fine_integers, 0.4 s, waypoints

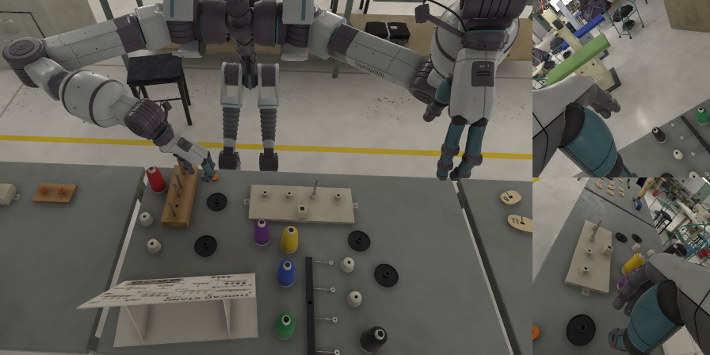R 539 -113 962, 1 0 -100, 32 95 0, 29, tips 21 33 153, 33 82 154, 9 83 154. L 740 443 1369, 0 0 -100, -100 0 0, 119, tips 21 14 152, 30 -130 154, 6 -130 154. Base. Camera 1183 134 1850, -58 -2 -81, -5 100 0
53949,-11278,96183,5106,30943,51,2918,2138,3287,15308,3332,8230,15438,896,8258,15412,73998,44287,136900,22178,-22179,4,11900,2149,1369,15189,2992,-12965,15358,583,-13016,15447,0,0,0

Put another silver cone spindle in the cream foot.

50955,-21865,94800,-294,31505,30,2866,2143,3306,15295,3398,8213,15427,895,8263,15408,73994,44287,136895,22180,-22179,-15,11900,2149,1369,15189,2992,-12965,15358,583,-13016,15447,6,5,1
